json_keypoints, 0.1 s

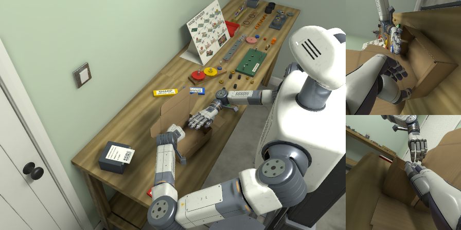R 398 -266 9, 9 61 -79, 34 72 60, 29, tips 51 105 74, 27 144 96, 4 153 102, -17 145 98, -40 123 85. L 495 -77 106, 46 -24 -85, 39 92 -5, 28, tips 15 -25 125, 21 -68 125, 4 -68 125, -12 -69 121, -28 -71 109. Base. Camera 190 669 1136, 26 -63 -73, -92 -39 2
{"right": {"points": [386.3, -339.8, 103.6, 389.2, -284.0, -5.3, 405.9, -249.0, 23.9], "thumb": [50.7, 104.8, 74.1], "index": [27.1, 143.7, 96.5], "middle": [4.0, 153.1, 101.6], "ring": [-17.4, 145.0, 97.8], "little": [-40.0, 122.6, 85.3]}, "left": {"points": [439.7, -47.8, 208.4, 504.6, -55.1, 104.9, 485.7, -99.2, 107.3], "thumb": [14.9, -25.1, 124.5], "index": [21.1, -67.8, 125.4], "middle": [3.6, -68.4, 125.1], "ring": [-12.1, -68.5, 121.3], "little": [-27.9, -70.5, 109.4]}, "base": [0.0, 0.0, 0.000]}

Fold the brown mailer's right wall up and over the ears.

{"right": {"points": [386.1, -339.7, 102.0, 388.9, -283.9, -6.9, 405.7, -248.7, 22.5], "thumb": [51.6, 104.4, 74.3], "index": [27.0, 143.8, 96.4], "middle": [4.0, 153.1, 101.5], "ring": [-18.3, 144.9, 97.4], "little": [-40.0, 122.9, 84.4]}, "left": {"points": [438.8, -62.7, 214.8, 483.0, -72.8, 102.2, 469.2, -106.9, 105.9], "thumb": [14.9, -30.9, 124.5], "index": [21.1, -62.9, 125.4], "middle": [3.6, -63.5, 125.1], "ring": [-12.1, -64.6, 121.3], "little": [-27.9, -65.6, 109.4]}}
